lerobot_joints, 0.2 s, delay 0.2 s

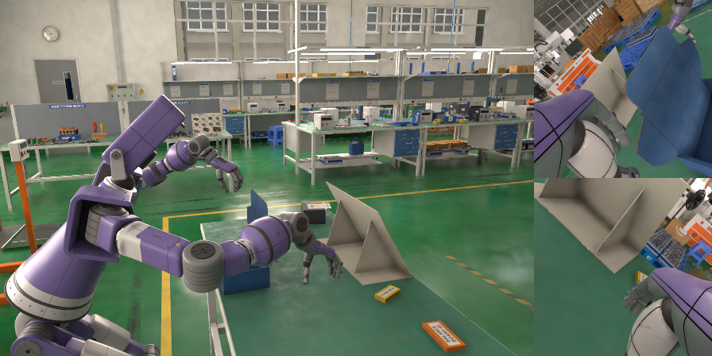R joints 106 46 -69 80 66 -62 19, 667 -236 111, 0 0 -100, 97 24 0, 82, tips 15 -2 124, 21 95 125, 4 96 125, -12 95 121. L joints 96 73 -34 121 88 -74 7, 485 247 275, 19 -3 -98, -79 59 -17, 25, tips 15 -26 124, 21 -67 125, 4 -67 125, -13 -67 122. Torso joints 347. Base. Camera 247 -1241 691, 24 94 -24, 97 -26 -2
{"right_j1.pos": 106.3, "right_j2.pos": 46.2, "right_j3.pos": -69.1, "right_j4.pos": 79.8, "right_j5.pos": 66.2, "right_j6.pos": -61.7, "right_j7.pos": 18.9, "right_grip.pos": 86, "right_thumb_x.pos": 14.9, "right_thumb_y.pos": -1.8, "right_thumb_z.pos": 124.3, "right_index_x.pos": 20.8, "right_index_y.pos": 95.3, "right_index_z.pos": 125.4, "right_middle_x.pos": 3.9, "right_middle_y.pos": 95.5, "right_middle_z.pos": 125.5, "right_ring_x.pos": -12.1, "right_ring_y.pos": 95.3, "right_ring_z.pos": 121.2, "left_j1.pos": 95.5, "left_j2.pos": 73.4, "left_j3.pos": -34.4, "left_j4.pos": 121.3, "left_j5.pos": 87.8, "left_j6.pos": -74.0, "left_j7.pos": 7.5, "left_grip.pos": 27, "left_thumb_x.pos": 14.9, "left_thumb_y.pos": -26.3, "left_thumb_z.pos": 124.5, "left_index_x.pos": 21.2, "left_index_y.pos": -67.1, "left_index_z.pos": 125.3, "left_middle_x.pos": 3.5, "left_middle_y.pos": -66.5, "left_middle_z.pos": 125.0, "left_ring_x.pos": -12.7, "left_ring_y.pos": -66.9, "left_ring_z.pos": 121.7, "t1.pos": 346.6, "forward.pos": 0.0, "left.pos": 0.0, "turn_left.pos": 0.0}

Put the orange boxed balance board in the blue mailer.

{"right_j1.pos": 106.3, "right_j2.pos": 46.2, "right_j3.pos": -69.1, "right_j4.pos": 79.9, "right_j5.pos": 66.1, "right_j6.pos": -61.8, "right_j7.pos": 19.1, "right_grip.pos": 86, "right_thumb_x.pos": 15.0, "right_thumb_y.pos": -1.1, "right_thumb_z.pos": 124.3, "right_index_x.pos": 20.8, "right_index_y.pos": 94.9, "right_index_z.pos": 125.4, "right_middle_x.pos": 3.9, "right_middle_y.pos": 94.7, "right_middle_z.pos": 124.8, "right_ring_x.pos": -12.0, "right_ring_y.pos": 95.4, "right_ring_z.pos": 121.2, "left_j1.pos": 95.4, "left_j2.pos": 73.6, "left_j3.pos": -34.4, "left_j4.pos": 121.3, "left_j5.pos": 88.0, "left_j6.pos": -73.8, "left_j7.pos": 7.3, "left_grip.pos": 27, "left_thumb_x.pos": 14.9, "left_thumb_y.pos": -26.5, "left_thumb_z.pos": 124.5, "left_index_x.pos": 21.2, "left_index_y.pos": -67.7, "left_index_z.pos": 125.7, "left_middle_x.pos": 3.6, "left_middle_y.pos": -66.6, "left_middle_z.pos": 125.0, "left_ring_x.pos": -12.7, "left_ring_y.pos": -66.9, "left_ring_z.pos": 121.7, "t1.pos": 346.6, "forward.pos": 102.8, "left.pos": -52.9, "turn_left.pos": -0.3}
